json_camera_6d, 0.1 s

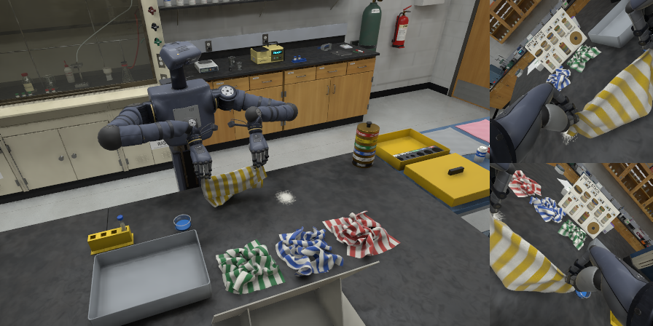R -156 52 1335, 8 89 46, 44 38 -81, 0, tips 14 43 124, 18 54 126, 4 49 125, -13 47 122, -27 49 110. L 47 8 1386, 6 89 45, -14 -44 89, 0, tips 15 -37 125, 20 -52 126, 5 -49 126, -13 -47 121, -27 -49 109. Base. Camera 899, -5 -85 -52
{"right": {"position": [-0.156, 0.052, 1.335], "rotation": [0.894, -0.269, 0.359, 0.441, 0.378, -0.814], "gripper": 0.000, "thumb": [0.014, 0.043, 0.124], "index": [0.018, 0.054, 0.126], "middle": [0.004, 0.049, 0.125], "ring": [-0.013, 0.047, 0.122], "little": [-0.027, 0.049, 0.110]}, "left": {"position": [0.047, 0.008, 1.386], "rotation": [-0.989, 0.113, -0.095, -0.135, -0.443, 0.886], "gripper": 0.000, "thumb": [0.015, -0.037, 0.125], "index": [0.020, -0.052, 0.126], "middle": [0.005, -0.049, 0.126], "ring": [-0.013, -0.047, 0.121], "little": [-0.027, -0.049, 0.109]}, "base": [0.000, 0.000, 0.000]}

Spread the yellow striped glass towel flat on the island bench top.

{"right": {"position": [-0.150, 0.076, 1.330], "rotation": [0.894, -0.272, 0.357, 0.442, 0.393, -0.807], "gripper": 0.000, "thumb": [0.018, 0.065, 0.115], "index": [0.019, 0.036, 0.120], "middle": [0.005, 0.043, 0.122], "ring": [-0.013, 0.047, 0.122], "little": [-0.028, 0.050, 0.110]}, "left": {"position": [0.054, 0.033, 1.381], "rotation": [-0.989, 0.114, -0.095, -0.137, -0.456, 0.879], "gripper": 0.000, "thumb": [0.017, -0.061, 0.115], "index": [0.019, -0.037, 0.120], "middle": [0.005, -0.041, 0.122], "ring": [-0.013, -0.047, 0.121], "little": [-0.027, -0.050, 0.109]}, "base": [0.000, 0.000, 0.000]}
